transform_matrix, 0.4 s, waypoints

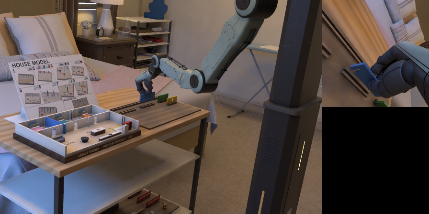R 736 -272 76, 1 -43 -90, 100 2 0, 1, tips 20 47 149, 31 67 149, 9 67 150, -13 51 67. Base. Camera -541 1330 658, 57 -77 -30, -78 -61 10
matrix: -0.023 1.000 0.010 0.736 0.904 0.025 -0.428 -0.272 -0.428 -0.001 -0.904 0.076; gripper: 0.001; thumb: 0.020 0.047 0.149; index: 0.031 0.067 0.149; middle: 0.009 0.067 0.150; ring: -0.013 0.051 0.067
base: 0.000 0.000 0.000

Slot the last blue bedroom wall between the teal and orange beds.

matrix: -0.384 0.904 0.186 0.732 0.818 0.427 -0.386 -0.147 -0.428 0.004 -0.904 0.102; gripper: 0.000; thumb: 0.022 0.062 0.144; index: 0.030 0.060 0.147; middle: 0.007 0.060 0.147
